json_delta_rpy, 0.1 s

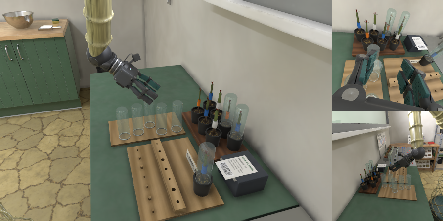R 704 -252 219, 42 -67 -62, -85 -53 -1, 57. Base. Camera 133 -760 644, 66 51 -55, 62 -79 1

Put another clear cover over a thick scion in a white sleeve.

{"arm": {"position": {"x": -15.6, "y": 16.1, "z": -2.0}, "rotation": {"roll": -0.1, "pitch": -0.1, "yaw": 0.7}}}
